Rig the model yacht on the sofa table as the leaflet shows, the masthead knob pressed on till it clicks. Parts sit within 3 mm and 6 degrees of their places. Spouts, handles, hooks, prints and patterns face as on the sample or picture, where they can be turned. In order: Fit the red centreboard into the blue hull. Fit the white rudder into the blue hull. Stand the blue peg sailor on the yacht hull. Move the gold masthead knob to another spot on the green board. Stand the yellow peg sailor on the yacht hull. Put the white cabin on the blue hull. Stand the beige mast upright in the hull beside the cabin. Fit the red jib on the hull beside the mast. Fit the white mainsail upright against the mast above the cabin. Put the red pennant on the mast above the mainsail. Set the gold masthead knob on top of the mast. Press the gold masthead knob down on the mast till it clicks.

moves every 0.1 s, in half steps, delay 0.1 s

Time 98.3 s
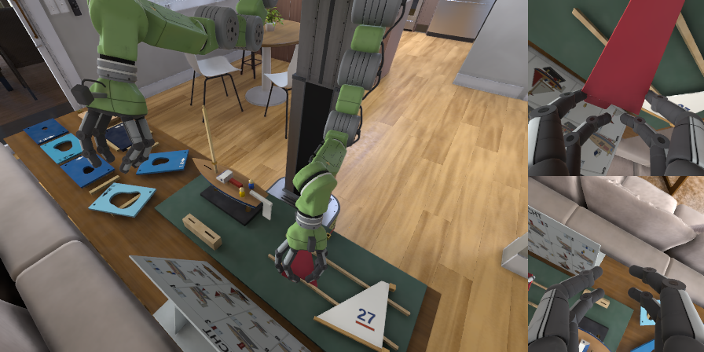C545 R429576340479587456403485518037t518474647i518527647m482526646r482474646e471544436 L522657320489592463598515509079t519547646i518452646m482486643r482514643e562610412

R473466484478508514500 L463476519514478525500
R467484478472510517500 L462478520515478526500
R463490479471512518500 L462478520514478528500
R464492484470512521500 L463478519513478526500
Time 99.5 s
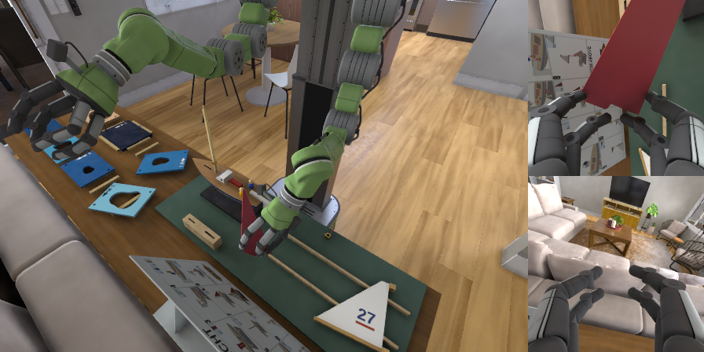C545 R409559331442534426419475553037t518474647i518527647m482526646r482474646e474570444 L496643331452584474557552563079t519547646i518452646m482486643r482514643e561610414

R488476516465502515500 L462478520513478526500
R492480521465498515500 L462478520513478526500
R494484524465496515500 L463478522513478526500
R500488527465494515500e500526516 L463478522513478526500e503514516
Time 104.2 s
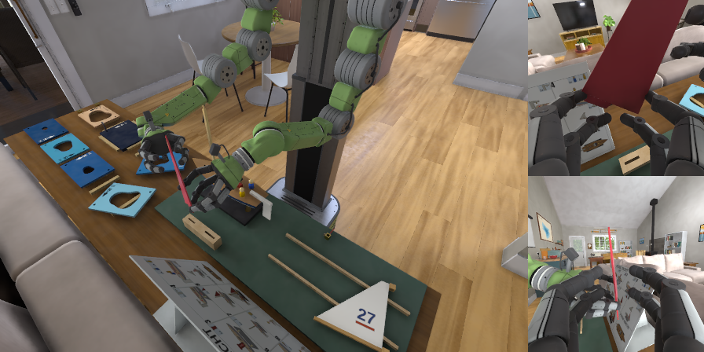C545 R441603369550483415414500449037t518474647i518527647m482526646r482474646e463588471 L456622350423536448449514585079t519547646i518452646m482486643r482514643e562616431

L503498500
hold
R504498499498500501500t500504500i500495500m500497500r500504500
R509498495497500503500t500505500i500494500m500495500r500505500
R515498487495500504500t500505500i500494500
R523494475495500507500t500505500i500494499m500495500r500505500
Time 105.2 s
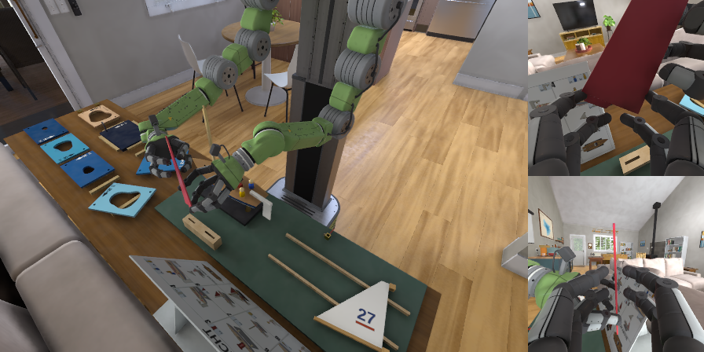C545 R447602360551482416414494449016t518484647i518516647m482518646r482483646e465587466 L456622350423536448449515585079t519547646i518452646m482486643r482514643e562616431

R508496493t500505500i500495500m500495500r500505500
Rt500505500i500495500m500495500r500505500
Rt500505500i500495500m500495500r500505500
Rt500505500i500495500m500495500r500505500
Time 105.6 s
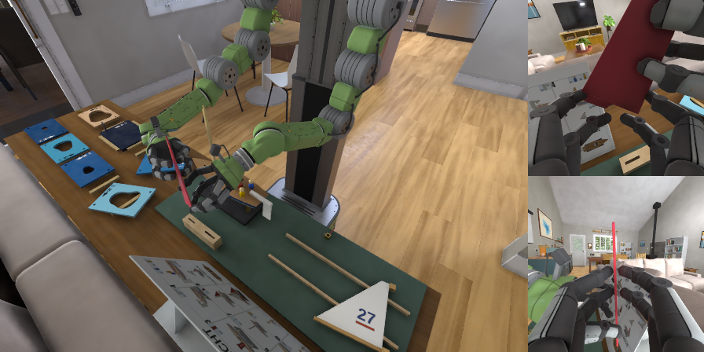C545 R448602359551482416414495449003t518491647i518510647m482512647r482489647e465587466 L456622350423536448449515585079t519547646i518452646m482486643r482514643e562616431

Rt500505500i500495500m500495500r500505500
Rt500500499i500500499m500495500r500505500
Rt500509495i500486493m500488494r500512494
Rt500522487i500468480m500471482r500529481
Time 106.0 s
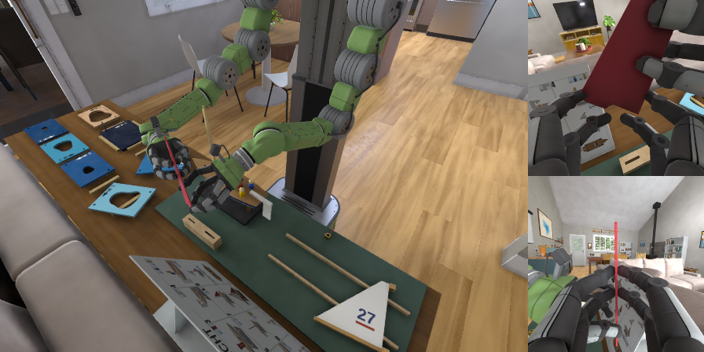C545 R448602359551482416414495449001t518492647i518509647m482508647r482492647e465587466 L456622350423536448449514585079t519547646i518452646m482486643r482514643e562616431

Rt500532478i500456466m500459467r500542466
Rt500533477i500456464m500458465r500543465
hold
Rr500542466
Ri500456464
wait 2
L504498502t500491500i500513500
L505496503t500498500i500503500
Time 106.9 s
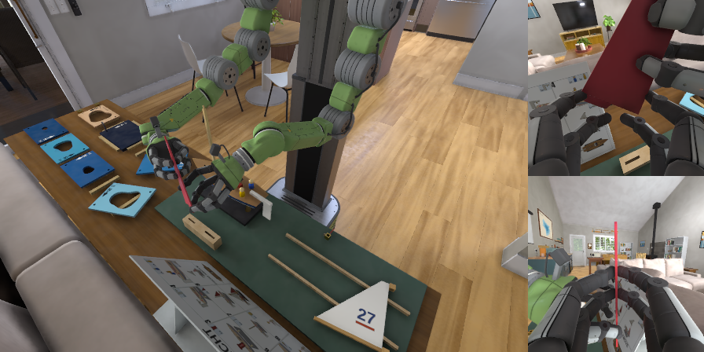C545 R448602359551482416414495449000t518495646i518507646m482506646r482494646e465587466 L456622350423536448449515585079t519547646i518452646m482486643r482514643e562616431

Lt500501500i500499500m500499500r500501500
Lt500501500i500499500m500498500r500502500
Lt500501500i500498500m500497500r500503500
Lt500502500i500497500m500497500r500503500
L507496505t500506500i500493500m500489502r500511502
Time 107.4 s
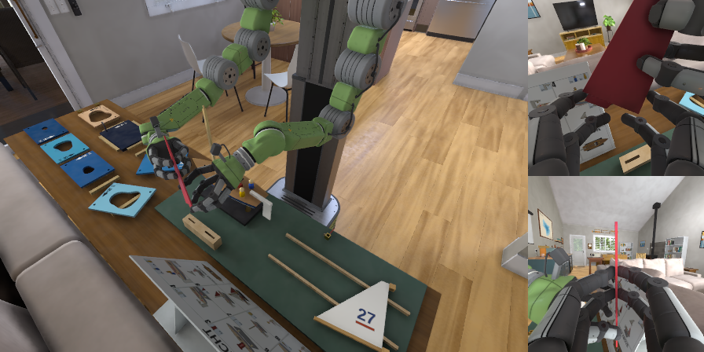C545 R448602359551482416414495449000t518495646i518507646m482506645r482494646e465587466 L456622350423536448449514585085t519551646i518450647m482484643r482517643e563616431

L512494508t500512500i500486500m500476503r500524503
L520490514t500515500i500485500m500465503r500534503
R503498503 L530486519t500509500i500490500m500469502r500531502
R501502513503498503500 L541486520500502497500t500502500i500497500m500480500r500520500
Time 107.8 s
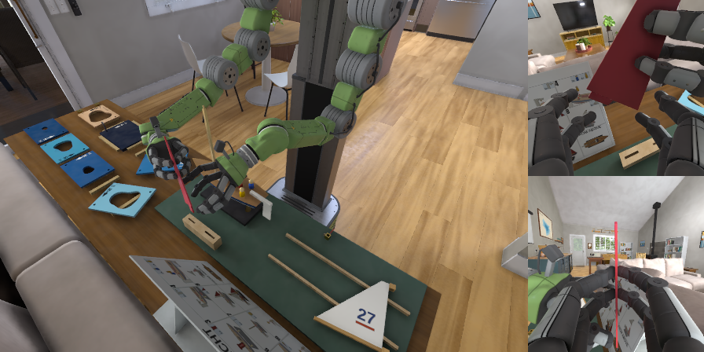C545 R448602359551482416414495449000t518495646i518507646m482506645r482494646e465587466 L460620353423536448449514585115t519566646i518434647m482451647r482549647e566617434

R500504527507496505500 L551490516499504493500t500497500i500502500
R498510547512494508500 L562498507498506486500t500495500i500504500m500496500
R497514566516490512500 L570506494497508479500t500495500i500504500m500498500r500502500
R495520585520488517500 L578516482496510474500t500496500i500504500
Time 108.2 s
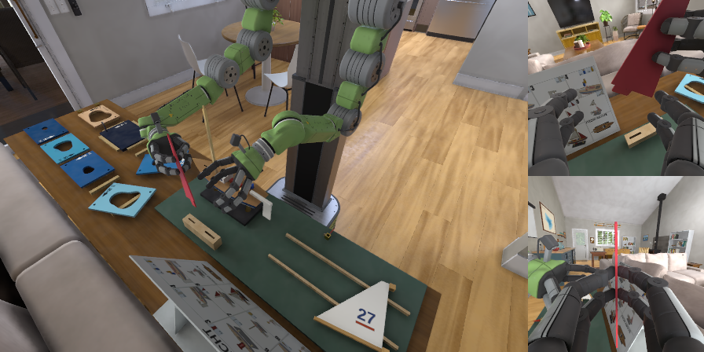C545 R448604368556492417417494445000t518495646i518507646m482506645r482494646e466588472 L473620354424543451455520587107t519561647i518438647m482442647r482558647e571617437

R493522594524486519500 L582522473495512470500i500504500
R491526599527484519500 L587524469495514467500
R492526597526484520500 L587524469495514464500
R494526599526484520500 L587524469495514464500
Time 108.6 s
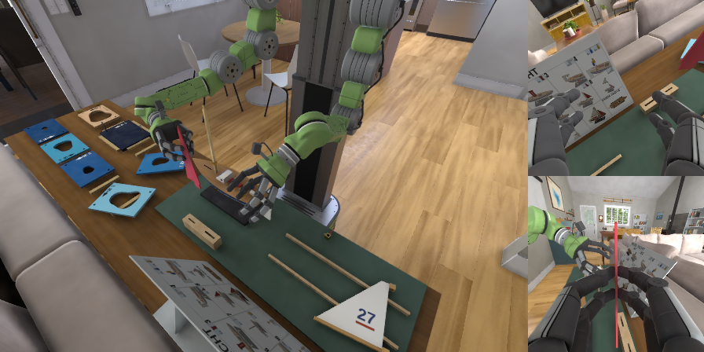C545 R446611389563515424424494436000t518495646i518507646m482506645r482494646e468587481 L491625348431558456470533590101t519559647i518441647m482442647r482559647e573617436

R495524600527482519500 L587524469496514466500
R494524599527482519500 L586524467495514467500
R495524595526484520500 L586526467494512466500
R499524581523486517500 L585526470495512464500
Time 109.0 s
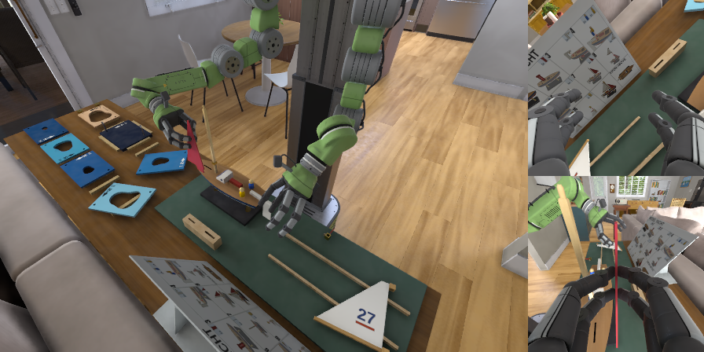C545 R444617410566538436431497427000t518495646i518507646m482506645r482494646e470584488 L510631341443572460489541590101t519559647i518441647m482442647r482559647e572616432

R503522564519486513500 L585524470496514466500
R510518539514490509500 L585524470496514466500
R517514517508494506500 L585526470495512464500
R520510498504496505500 L584526468495512464500
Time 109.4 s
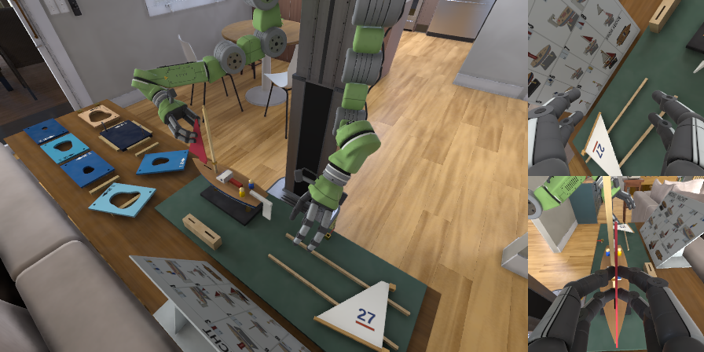C545 R446621419567550445436500423000t518495646i518507646m482506645r482494646e472583490 L529637335459583463509545589101t519559647i518441647m482442647r482559647e573615427

R520508490 L585526470495514467500
R516506491 L585526470494514466500
R510504496 L584524471494512466500
R504500499 L584524471495512464500
